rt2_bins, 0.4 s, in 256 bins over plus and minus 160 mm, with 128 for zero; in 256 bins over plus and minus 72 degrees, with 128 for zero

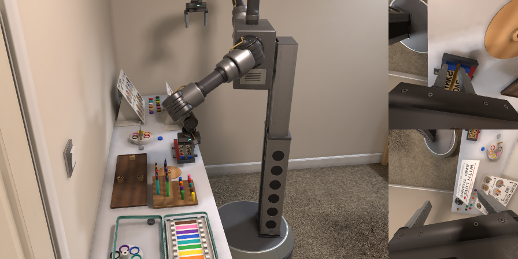R 343 -352 1389, 0 0 -100, 84 54 0, 110. L 345 168 830, 4 -20 -98, 98 21 0, 27. Base. Camera 177 1748 1706, 8 -90 -42, -100 -8 -1

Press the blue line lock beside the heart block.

0 128 128 128 128 128 128 0 135 129 127 142 131 128 193 128 128 128
